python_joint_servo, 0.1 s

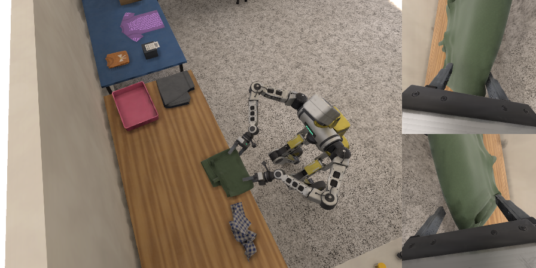R joints 103 41 -115 109 -154 41 7, 584 -96 786, 82 33 -47, 50 -1 86, 110. L joints 89 45 -98 108 -149 43 -10, 588 103 787, 81 -35 -47, -50 0 -86, 68. Torso joints 176. Base. Camera 1008 618 2393, -15 -50 -85, -93 37 -5
right.servo_j([1.793, 0.721, -2.000, 1.909, -2.683, 0.714, 0.120])
right.gripper.move(0.110)
left.servo_j([1.561, 0.794, -1.707, 1.893, -2.605, 0.751, -0.166])
left.gripper.move(0.068)
torso.move(0.176)
base.move(0.000, 0.000, 0.000)

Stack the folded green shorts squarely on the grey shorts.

right.servo_j([1.805, 0.728, -1.999, 1.922, -2.667, 0.719, 0.114])
right.gripper.move(0.070)
left.servo_j([1.565, 0.801, -1.702, 1.914, -2.612, 0.767, -0.163])
left.gripper.move(0.053)
